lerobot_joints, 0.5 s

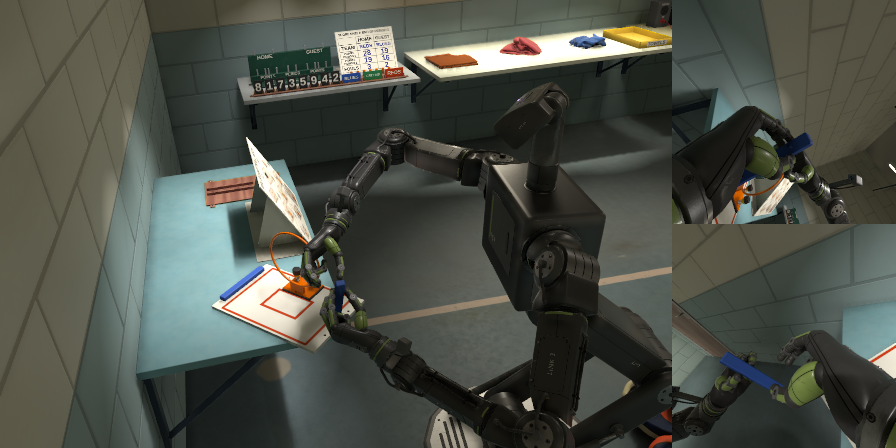R joints 96 42 -101 103 98 -19 66, 507 22 938, -22 83 -52, 97 23 -5, 38, tips 15 20 124, 24 73 126, 6 73 125, -10 40 66, -21 39 59. L joints 27 51 -53 112 73 26 86, 485 100 947, 16 -86 48, -99 -17 2, 16, tips 15 -30 124, 25 -60 127, 6 -61 124, -10 -43 56, -22 -42 51. Torso joints 292. Base. Camera 503 1108 1724, -2 -86 -51, -100 6 -6
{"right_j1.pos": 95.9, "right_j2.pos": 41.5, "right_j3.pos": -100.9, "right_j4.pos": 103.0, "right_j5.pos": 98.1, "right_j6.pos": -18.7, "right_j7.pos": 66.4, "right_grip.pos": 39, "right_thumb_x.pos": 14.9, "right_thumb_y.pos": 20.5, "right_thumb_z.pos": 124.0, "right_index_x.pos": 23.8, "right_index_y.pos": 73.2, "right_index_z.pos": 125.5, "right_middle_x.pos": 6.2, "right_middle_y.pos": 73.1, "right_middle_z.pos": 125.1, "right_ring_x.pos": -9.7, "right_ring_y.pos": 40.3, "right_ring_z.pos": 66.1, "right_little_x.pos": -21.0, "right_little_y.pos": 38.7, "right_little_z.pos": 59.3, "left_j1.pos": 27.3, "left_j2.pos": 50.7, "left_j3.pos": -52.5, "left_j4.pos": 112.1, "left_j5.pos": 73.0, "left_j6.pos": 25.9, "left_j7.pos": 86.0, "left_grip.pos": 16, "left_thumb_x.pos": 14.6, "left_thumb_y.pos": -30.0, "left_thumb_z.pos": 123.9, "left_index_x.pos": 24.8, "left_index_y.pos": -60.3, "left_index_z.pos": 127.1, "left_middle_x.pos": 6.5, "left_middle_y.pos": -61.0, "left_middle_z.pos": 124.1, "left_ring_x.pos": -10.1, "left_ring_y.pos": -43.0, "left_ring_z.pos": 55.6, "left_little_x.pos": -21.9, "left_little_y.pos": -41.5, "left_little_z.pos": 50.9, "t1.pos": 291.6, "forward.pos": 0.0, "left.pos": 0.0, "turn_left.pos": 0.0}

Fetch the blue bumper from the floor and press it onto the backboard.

{"right_j1.pos": 95.9, "right_j2.pos": 41.5, "right_j3.pos": -100.9, "right_j4.pos": 103.0, "right_j5.pos": 98.1, "right_j6.pos": -18.7, "right_j7.pos": 66.3, "right_grip.pos": 40, "right_thumb_x.pos": 15.0, "right_thumb_y.pos": 20.3, "right_thumb_z.pos": 124.0, "right_index_x.pos": 23.8, "right_index_y.pos": 73.6, "right_index_z.pos": 125.5, "right_middle_x.pos": 6.2, "right_middle_y.pos": 73.2, "right_middle_z.pos": 125.0, "right_ring_x.pos": -9.7, "right_ring_y.pos": 40.4, "right_ring_z.pos": 66.3, "right_little_x.pos": -20.8, "right_little_y.pos": 38.6, "right_little_z.pos": 59.2, "left_j1.pos": 26.9, "left_j2.pos": 49.8, "left_j3.pos": -51.5, "left_j4.pos": 112.2, "left_j5.pos": 74.4, "left_j6.pos": 25.4, "left_j7.pos": 84.4, "left_grip.pos": 1, "left_thumb_x.pos": 19.2, "left_thumb_y.pos": -50.6, "left_thumb_z.pos": 117.0, "left_index_x.pos": 21.9, "left_index_y.pos": -46.9, "left_index_z.pos": 122.7, "left_middle_x.pos": 5.6, "left_middle_y.pos": -53.7, "left_middle_z.pos": 120.7, "left_ring_x.pos": -10.2, "left_ring_y.pos": -43.3, "left_ring_z.pos": 55.4, "left_little_x.pos": -21.5, "left_little_y.pos": -41.5, "left_little_z.pos": 50.9, "t1.pos": 291.6, "forward.pos": 0.0, "left.pos": -0.2, "turn_left.pos": 0.0}
